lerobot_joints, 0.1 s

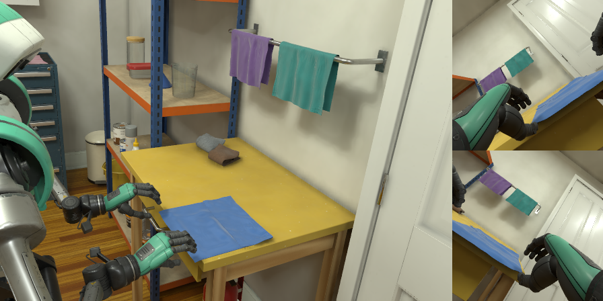R joints 22 59 -78 125 -73 -67 113, 415 -126 889, 83 13 -55, 54 8 84, 39, tips 15 20 124, 21 74 125, 4 74 125, -13 74 122, -28 76 109. L joints 26 55 -81 123 -72 -70 110, 418 106 890, 84 -11 -53, -53 7 -85, 38, tips 15 -20 125, 21 -73 125, 4 -73 126, -12 -74 122, -28 -76 109. Torso joints 283. Base. Camera 71 -887 1515, 47 80 -38, 87 -48 7
{"right_j1.pos": 22.5, "right_j2.pos": 58.9, "right_j3.pos": -77.6, "right_j4.pos": 124.6, "right_j5.pos": -73.2, "right_j6.pos": -66.8, "right_j7.pos": 112.8, "right_grip.pos": 40, "right_thumb_x.pos": 14.9, "right_thumb_y.pos": 20.1, "right_thumb_z.pos": 124.1, "right_index_x.pos": 21.1, "right_index_y.pos": 73.6, "right_index_z.pos": 125.2, "right_middle_x.pos": 3.7, "right_middle_y.pos": 73.6, "right_middle_z.pos": 125.3, "right_ring_x.pos": -12.9, "right_ring_y.pos": 73.8, "right_ring_z.pos": 121.6, "right_little_x.pos": -27.7, "right_little_y.pos": 75.9, "right_little_z.pos": 109.0, "left_j1.pos": 25.6, "left_j2.pos": 54.6, "left_j3.pos": -80.8, "left_j4.pos": 123.1, "left_j5.pos": -72.3, "left_j6.pos": -69.6, "left_j7.pos": 109.5, "left_grip.pos": 40, "left_thumb_x.pos": 15.1, "left_thumb_y.pos": -20.1, "left_thumb_z.pos": 124.8, "left_index_x.pos": 20.8, "left_index_y.pos": -73.0, "left_index_z.pos": 125.3, "left_middle_x.pos": 3.7, "left_middle_y.pos": -73.1, "left_middle_z.pos": 125.6, "left_ring_x.pos": -12.4, "left_ring_y.pos": -73.6, "left_ring_z.pos": 121.6, "left_little_x.pos": -27.7, "left_little_y.pos": -75.6, "left_little_z.pos": 109.3, "t1.pos": 283.4, "forward.pos": 0.0, "left.pos": 0.0, "turn_left.pos": 0.0}

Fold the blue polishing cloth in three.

{"right_j1.pos": 21.6, "right_j2.pos": 57.0, "right_j3.pos": -78.8, "right_j4.pos": 120.5, "right_j5.pos": -78.6, "right_j6.pos": -68.3, "right_j7.pos": 116.3, "right_grip.pos": 41, "right_thumb_x.pos": 14.7, "right_thumb_y.pos": 19.8, "right_thumb_z.pos": 124.2, "right_index_x.pos": 21.0, "right_index_y.pos": 73.4, "right_index_z.pos": 125.6, "right_middle_x.pos": 3.7, "right_middle_y.pos": 73.6, "right_middle_z.pos": 125.2, "right_ring_x.pos": -12.8, "right_ring_y.pos": 73.7, "right_ring_z.pos": 121.5, "right_little_x.pos": -27.7, "right_little_y.pos": 75.7, "right_little_z.pos": 109.2, "left_j1.pos": 25.9, "left_j2.pos": 52.9, "left_j3.pos": -83.3, "left_j4.pos": 118.9, "left_j5.pos": -77.0, "left_j6.pos": -71.8, "left_j7.pos": 113.6, "left_grip.pos": 39, "left_thumb_x.pos": 15.2, "left_thumb_y.pos": -20.6, "left_thumb_z.pos": 124.9, "left_index_x.pos": 20.9, "left_index_y.pos": -73.1, "left_index_z.pos": 125.6, "left_middle_x.pos": 3.7, "left_middle_y.pos": -73.1, "left_middle_z.pos": 125.5, "left_ring_x.pos": -12.4, "left_ring_y.pos": -73.5, "left_ring_z.pos": 121.5, "left_little_x.pos": -27.2, "left_little_y.pos": -76.2, "left_little_z.pos": 109.6, "t1.pos": 283.0, "forward.pos": -0.1, "left.pos": -0.1, "turn_left.pos": 0.0}
